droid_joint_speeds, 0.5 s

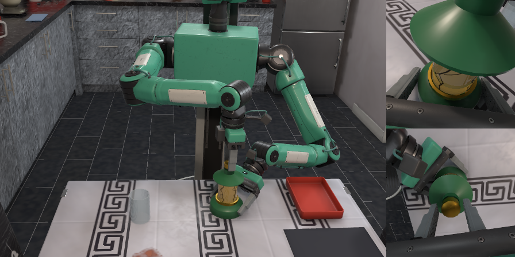R joints 89 -1 -77 63 -97 101 137, 655 93 166, 0 -1 -100, 96 28 0, 42. L joints 28 31 -38 110 -147 51 11, 655 94 21, 70 -52 -49, -59 -80 0, 101. Torso joints 507. Base. Camera 1687 105 779, -89 -10 -44, -13 99 2

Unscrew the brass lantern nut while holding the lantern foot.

[0.00, 0.00, -0.01, -0.01, 0.00, 0.00, -0.08, 1.00, 0.00, 0.00, 0.00, 0.00, 0.00, 0.00, 0.00, 0.17, 0.000, 0.000, 0.000, 0.000]
